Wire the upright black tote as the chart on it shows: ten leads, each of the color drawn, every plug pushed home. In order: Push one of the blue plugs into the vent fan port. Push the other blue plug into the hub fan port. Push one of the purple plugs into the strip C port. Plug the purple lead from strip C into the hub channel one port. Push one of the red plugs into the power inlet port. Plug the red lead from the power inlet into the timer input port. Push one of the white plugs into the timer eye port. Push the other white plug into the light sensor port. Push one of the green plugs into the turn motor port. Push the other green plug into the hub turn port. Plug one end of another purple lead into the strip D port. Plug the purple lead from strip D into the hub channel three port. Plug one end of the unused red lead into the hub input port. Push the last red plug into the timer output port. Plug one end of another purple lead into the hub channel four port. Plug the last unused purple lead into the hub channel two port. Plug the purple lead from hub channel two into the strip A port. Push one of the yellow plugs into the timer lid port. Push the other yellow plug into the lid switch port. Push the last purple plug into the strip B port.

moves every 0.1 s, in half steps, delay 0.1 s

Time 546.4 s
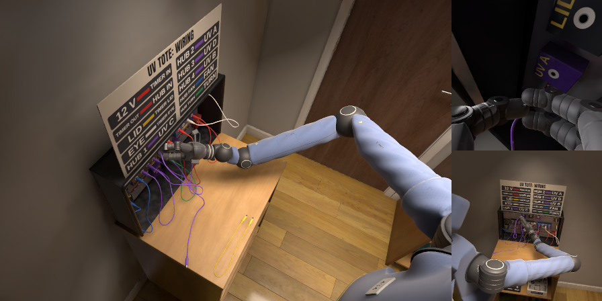C552 R453710412411463474456583533000t500491659i515503659m485505660e628693440

R491492504
R493494504504502501500
R492498502
R492498502
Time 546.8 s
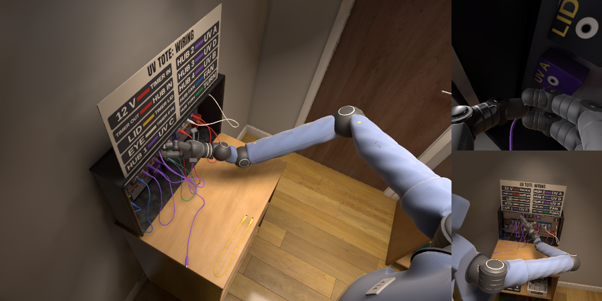C552 R451709413411462474455581537000t500491659i515503659m485505660e627693440

R492498500
R494496500
R494498500
R499498496
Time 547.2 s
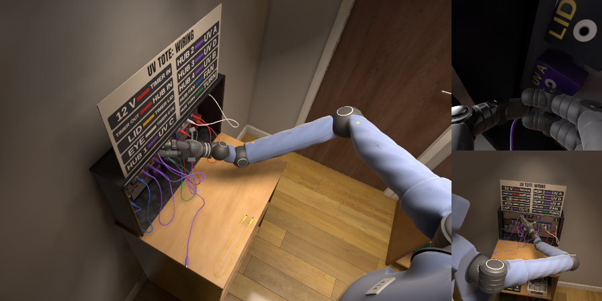C552 R450709414411462474455581537000t500491659i515503659m485505659e625693440

R501498498
hold
hold
hold
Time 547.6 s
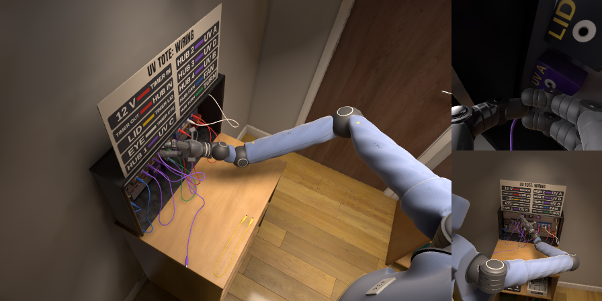C552 R450709414411463475455581537000t500491659i515503659m485505659e625693440

hold
hold
hold
R500498506
R500498516
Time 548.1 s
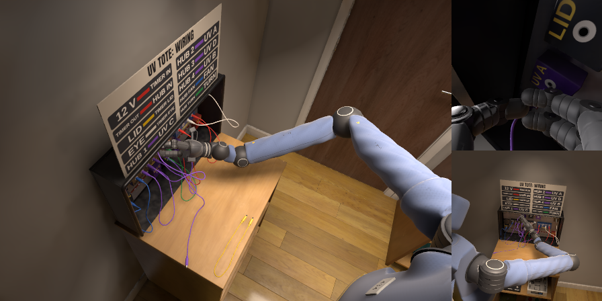C552 R450709414411463475455581537000t500491659i515503659m485505659e625693440

R500500516
R499500513502500500500
hold
hold
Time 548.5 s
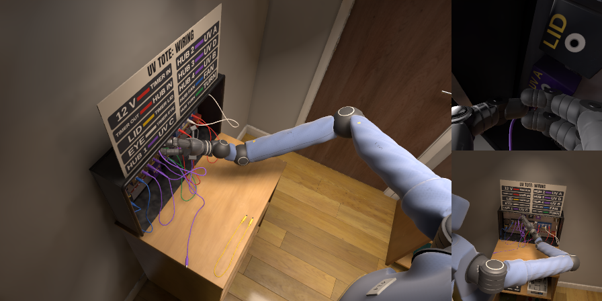C552 R450710416411463475455581537000t500490660i515502658m485504659e626693440

hold
R501496496t500505497
R504496493
R498490482500498500500
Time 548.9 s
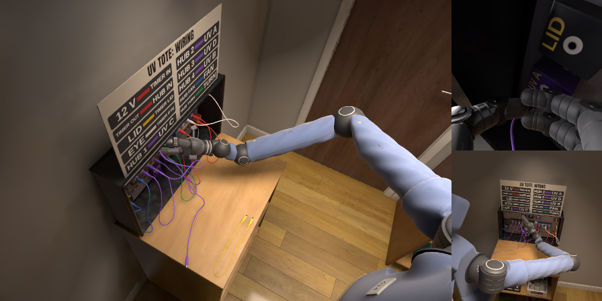C552 R451710417411463475456581538000t500491659i515503659m485505659e627693440

R491486473
R491486480
R492494494
R496500507
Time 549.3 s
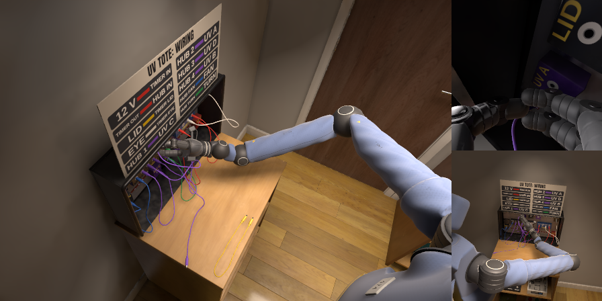C552 R449708414411463474456581537000t500491659i515503659m485505659e626693440

R498504515
R500504515
R499502511
R496500507
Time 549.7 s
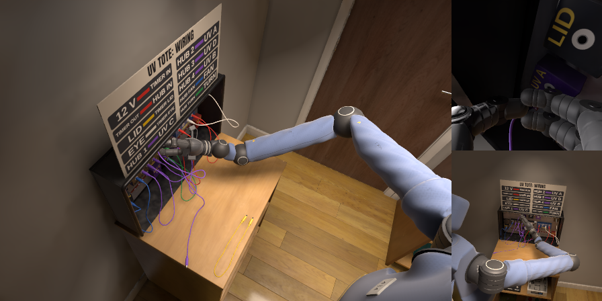C552 R450709415411463474456582537000t500490660i515502658m485504659e626693440

hold
hold
R500496498
R505494495
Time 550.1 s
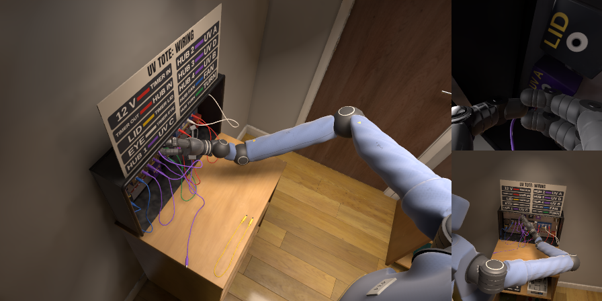C552 R450709416411463474456582537000t500490660i515502658m485504659e626693440

R502482491
R499472486
R495476489
R493490496
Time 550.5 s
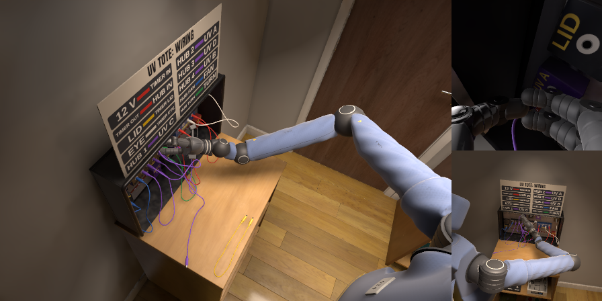C552 R450707415411463474456581537000t500491660i515503659m485505659e627692440

R495500505
R495506512
R497508513
R496506509
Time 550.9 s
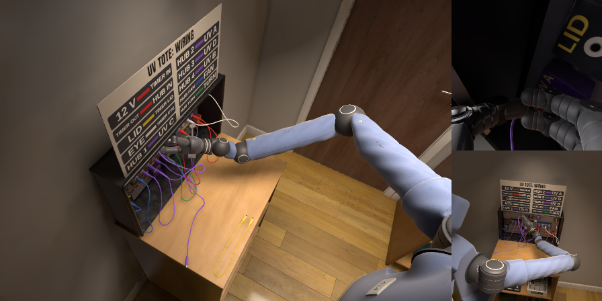C552 R450706416411463474456581537000t500490660i515502658m485504659e627692440

hold
R493500504
hold
hold
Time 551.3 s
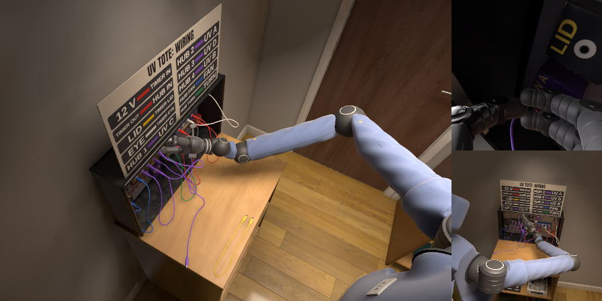C552 R450707417411463474456582537000t500490660i515501658m485503659e627692440

R500498498e494500500
R505496495
R501488489
R498482484
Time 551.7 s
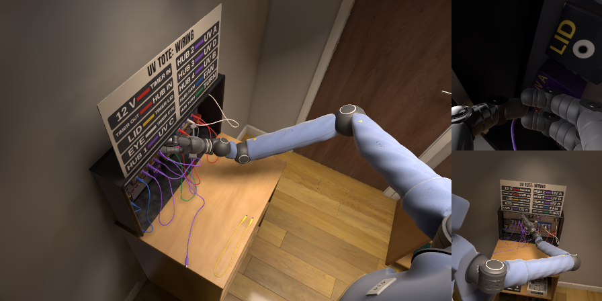C552 R451707417410463474456582537000t500491660i515502659m485504659e627692441

R495482487
R495492495
R495502505
R495506512m500498500
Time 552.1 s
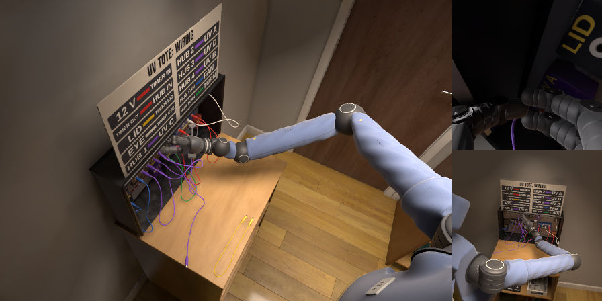C552 R450705415411463474456581537000t500491660i515503659m485505659e627691441

R497506513t500505496m500498499
R497506511t500506496i500499500m500498499
Rt500507496m500498499
Ri500499499
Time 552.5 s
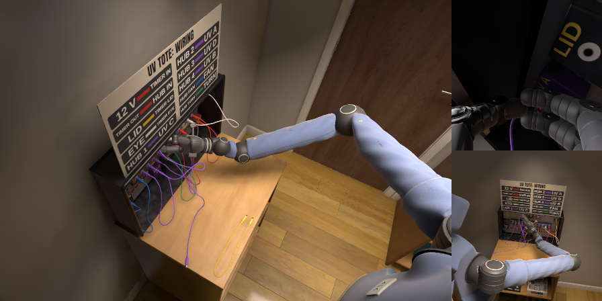C552 R450707417411463474456582537000t500490660i515502658m485503659e627692440

Rt500508495m500497498
Rt500509495i500498499
hold
R500498498
